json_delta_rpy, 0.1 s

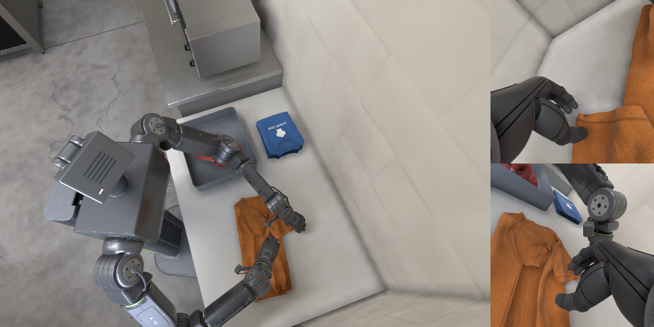R 468 -102 107, 6 17 -98, 30 94 18, 40, tips 13 13 104, 18 65 105, 3 66 105, -11 66 102, -23 67 92. L 579 -2 27, 0 1 -100, -89 45 1, 31, tips 13 -18 105, 18 -61 106, 4 -62 106, -11 -62 102, -23 -64 92. Base. Camera 448 -218 1208, -7 39 -92, 100 5 -5

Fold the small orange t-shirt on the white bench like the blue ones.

{"left": {"position": {"x": -0.5, "y": 0.1, "z": -2.4}, "grip": 0.39}}
